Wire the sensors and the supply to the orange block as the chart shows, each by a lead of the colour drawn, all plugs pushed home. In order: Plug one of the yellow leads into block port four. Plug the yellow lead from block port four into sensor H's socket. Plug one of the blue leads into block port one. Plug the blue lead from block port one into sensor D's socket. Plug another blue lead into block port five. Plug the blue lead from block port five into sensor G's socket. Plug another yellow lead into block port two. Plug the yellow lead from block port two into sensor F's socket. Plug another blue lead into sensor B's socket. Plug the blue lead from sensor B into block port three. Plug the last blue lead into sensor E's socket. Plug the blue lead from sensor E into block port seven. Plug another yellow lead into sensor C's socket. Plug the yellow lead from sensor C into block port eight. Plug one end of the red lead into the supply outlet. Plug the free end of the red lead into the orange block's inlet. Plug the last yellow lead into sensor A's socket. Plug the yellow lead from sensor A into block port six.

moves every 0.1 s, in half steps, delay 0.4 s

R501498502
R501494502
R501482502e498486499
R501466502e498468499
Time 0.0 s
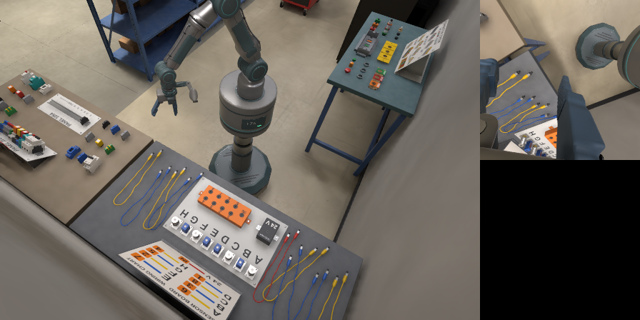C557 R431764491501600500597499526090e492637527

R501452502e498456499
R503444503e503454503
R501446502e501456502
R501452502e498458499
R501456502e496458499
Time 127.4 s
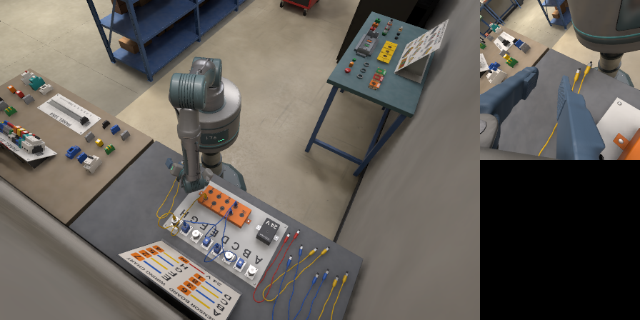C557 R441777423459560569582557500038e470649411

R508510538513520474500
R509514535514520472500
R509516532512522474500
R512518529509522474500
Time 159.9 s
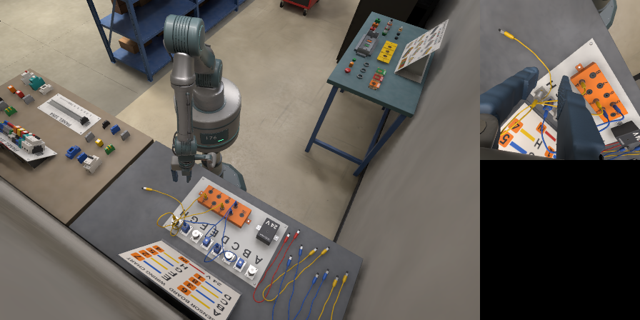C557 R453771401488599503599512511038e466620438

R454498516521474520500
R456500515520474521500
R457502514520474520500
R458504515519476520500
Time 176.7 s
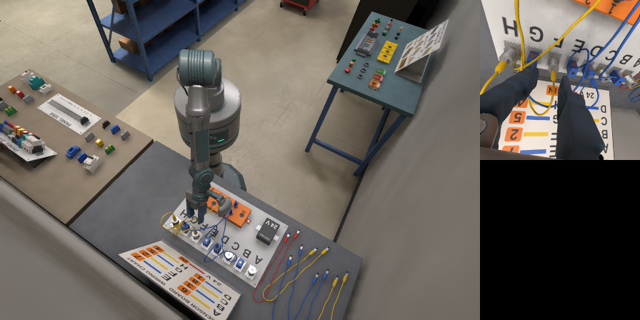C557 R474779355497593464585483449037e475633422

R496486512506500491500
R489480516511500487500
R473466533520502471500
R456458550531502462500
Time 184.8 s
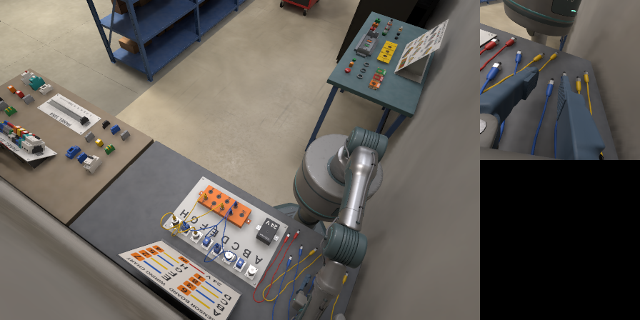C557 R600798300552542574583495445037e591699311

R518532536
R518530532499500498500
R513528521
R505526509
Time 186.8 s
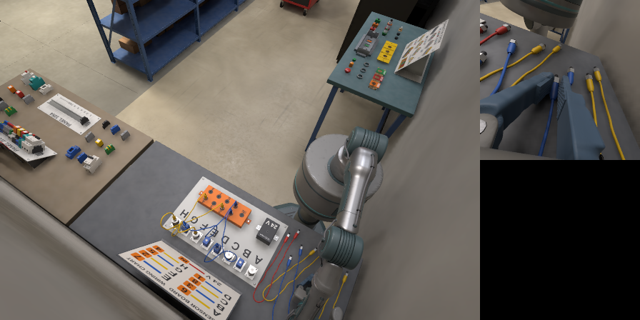C557 R603809306553541574583494444012e591706311

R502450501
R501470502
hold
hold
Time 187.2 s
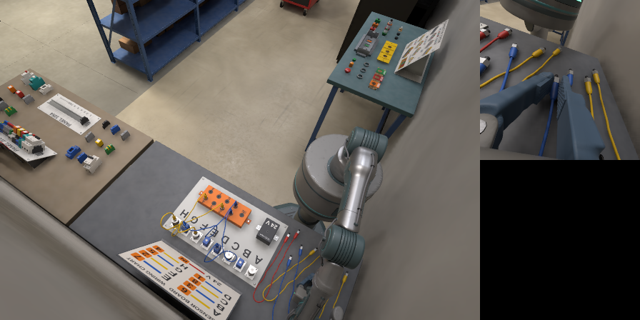C557 R603804306552542574583495445012e591700311

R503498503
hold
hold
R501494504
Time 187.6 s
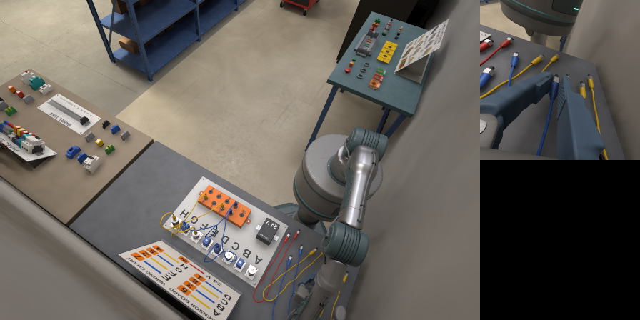C557 R603801306552542574583495445013e591697311

R493476504497500503500
R487454506494498508500
R478436505483492520500
R472430506475486531500
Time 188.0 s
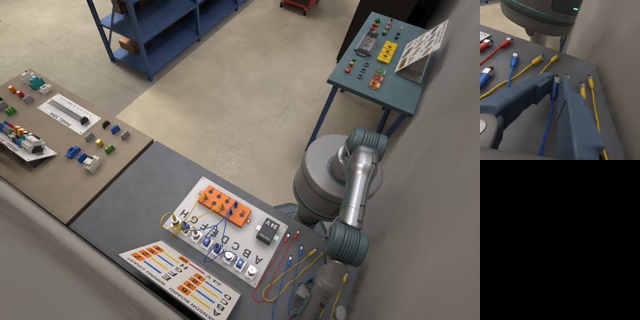C557 R603801306552542574583495445012e591697311

R465430506468482535500
R458434508466482536500
R449438509464484537500
R439442509462486534500
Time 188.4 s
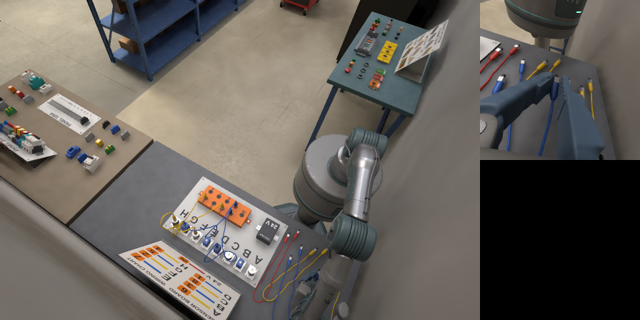C557 R599790307543555572586500449012e593677313

R428450511462488533500
R421458513461490532500
R411468516458492531500
R404478516457494529500
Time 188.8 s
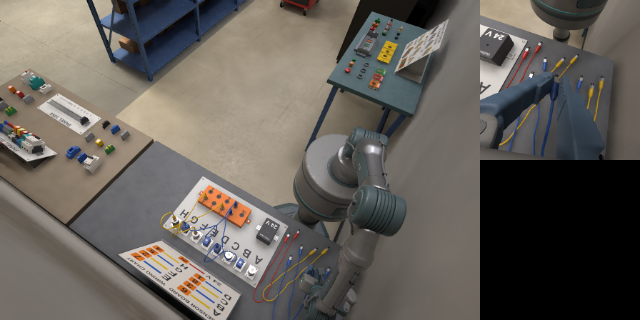C557 R588778309519579558590510457012e597649323

R398488518457494526500
R398496517459496525500
R399498518459498522500
R399498517458500520500
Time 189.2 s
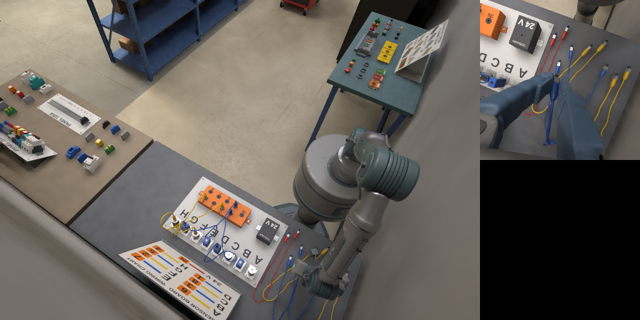C557 R570772311498595533589517458012e596632338

R400496518457502518500
R401500520456502516500
R398512519456502511500
R400532518456502507500
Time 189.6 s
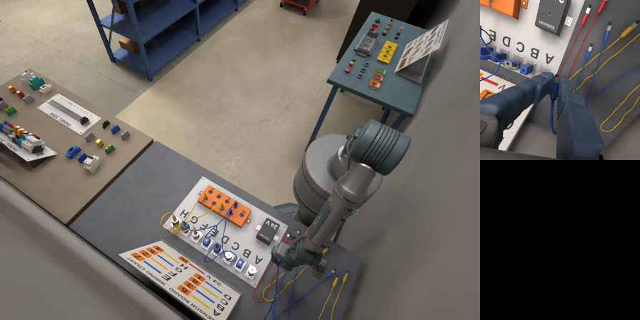C557 R549771314483598504588517455011e589625350

R417554513456500500500
R442570508461498497500
R469570506476500495500
R484554505489502497500
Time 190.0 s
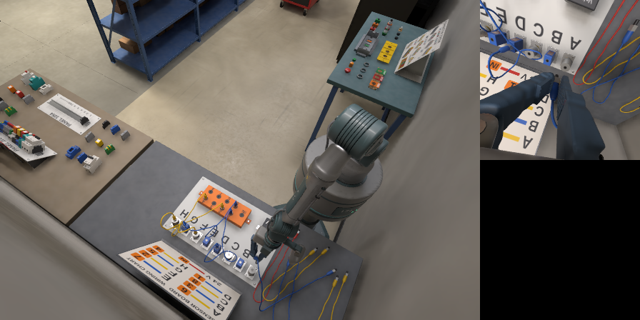C557 R529775318475594475586509449011e576628359

R496530505
R500510504500500500500
hold
hold
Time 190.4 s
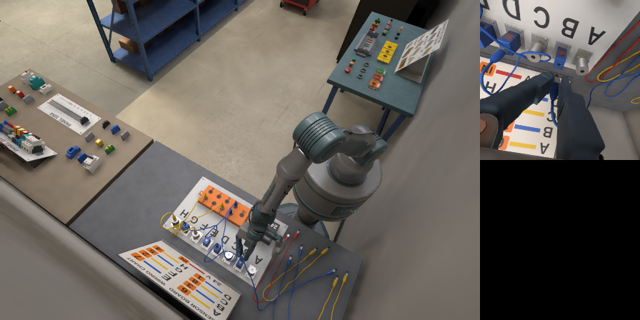C557 R521788318478588458586497449011e561641362

R504510502496500500500
R505518501489500502500
R504520502
R502512503
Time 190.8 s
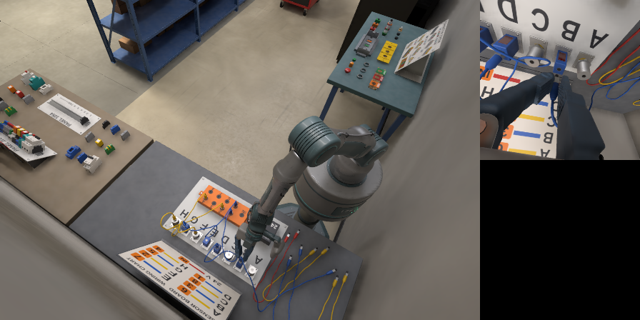C557 R521790319478588458586497449011e560642361

R502506503
R504504502
R501504502
R501506502
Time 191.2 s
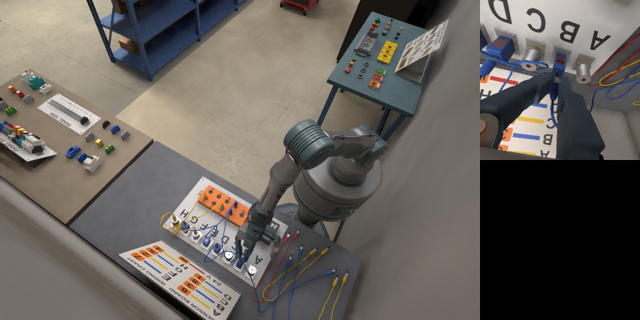C557 R521793319478586454586495449011e557646361

hold
hold
hold
R501506502
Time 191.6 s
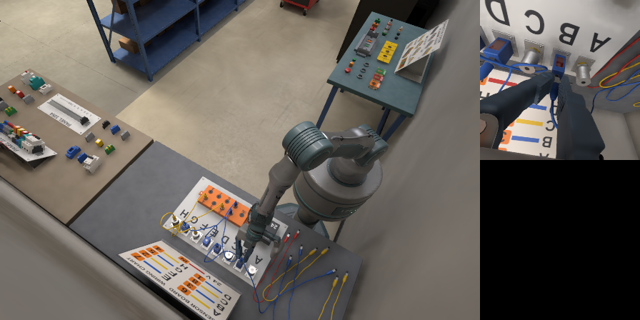C557 R521795319478586454586495449011e556647361

R501512502
R500514500
R500516500
R500518500
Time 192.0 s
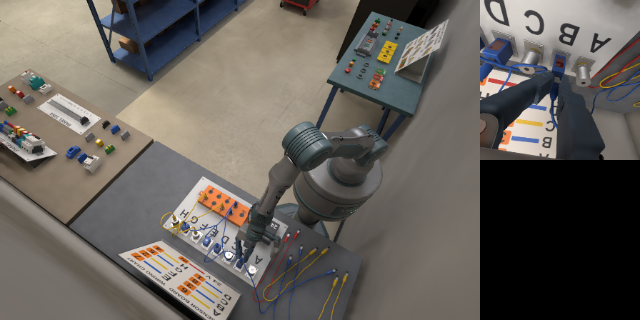C557 R521795319478586454586495449011e556647361

R500520500
hold
hold
R501508502
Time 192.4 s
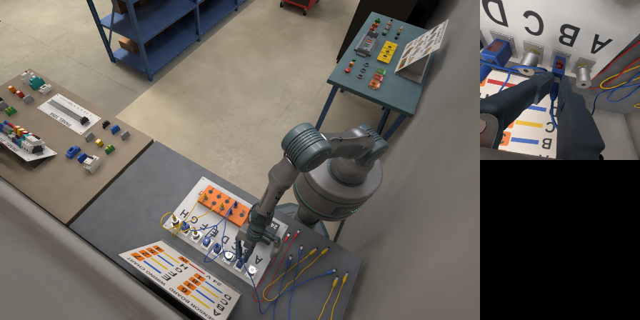C557 R521797319477585453586495449011e555649360

R501504502
R501502502
R502500503
R502498503
hold
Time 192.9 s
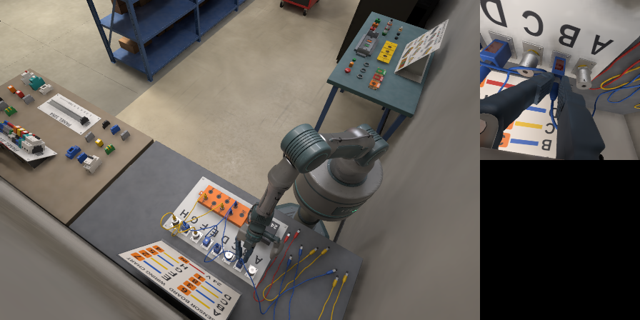C557 R521797319477586453586495449011e555649360

hold
R502498503500500500510
hold
hold
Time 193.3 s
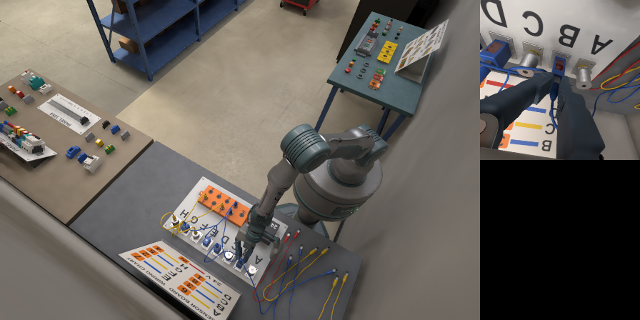C557 R521797318478586454586495449011e555649360

hold
R502498503
R507494503
R510482508
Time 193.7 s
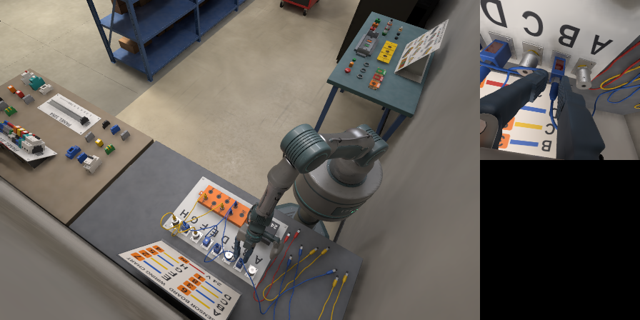C557 R521797319478586454586495449022e555649360

R515466517498502501500
R521444523503502501500
R532426525513502502500
R544416515523502502516
R558422499532502502500
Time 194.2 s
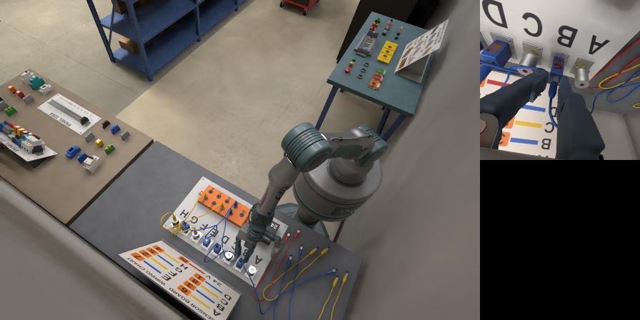C557 R523794320477586454586495449022e557646361

R570436488537500496500
R583456482540496492500
R586472480539496491500
R588486483535496489500
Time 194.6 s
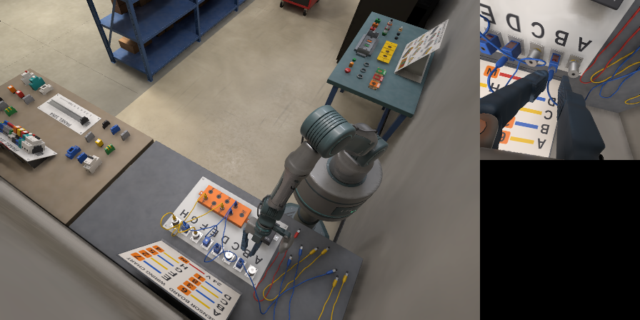C557 R531778323475591466585503447029e572629362

R588494484531496486500
R583496484531498486500
R580496482532498484500
R578498483532500484500
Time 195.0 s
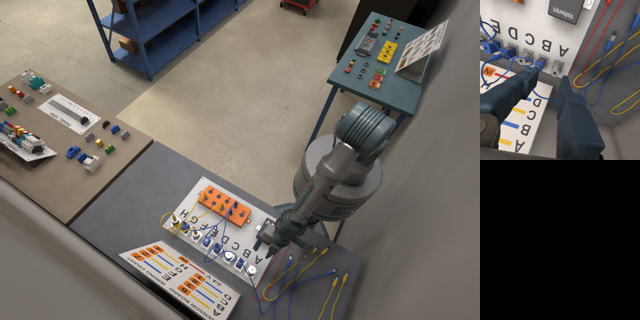C557 R547772319481598491586512451038e587623356

R570498485528500484500
R555498492521500488500
R535498496513500490500
R516500500
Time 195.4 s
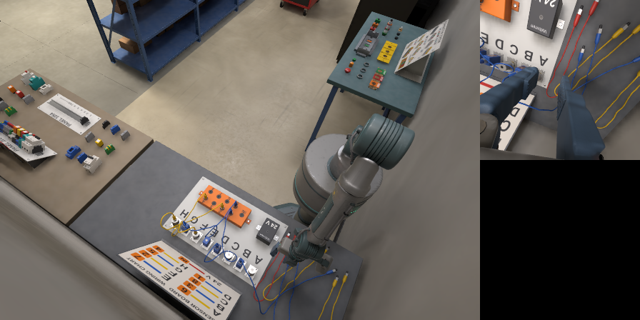C557 R563771315491599513588514455038e595625347

R504498500
hold
hold
R526498501502498499500
